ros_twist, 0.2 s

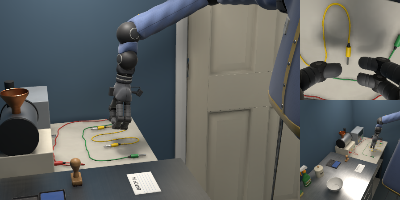R 655 -488 85, 18 8 -98, -38 92 0, 25, tips 0 -25 159, 15 23 160, -15 23 160. Base. Camera 486 1128 710, 2 -95 -31, -100 -2 -1

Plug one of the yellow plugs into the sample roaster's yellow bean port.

twist: {linear: {x: -0.003, y: -0.005, z: -0.052}, angular: {x: 0.00, y: 0.00, z: 0.00}}
gripper: {position: 0.025}
thumb: {thumb_x: 0.000, thumb_y: 0.000, thumb_z: 0.000}
index: {index_x: 0.000, index_y: 0.000, index_z: 0.000}
middle: {middle_x: 0.000, middle_y: 0.000, middle_z: 0.000}
cmd_vel: {linear: {x: 0.000, y: 0.000}, angular: {z: 0.00}}
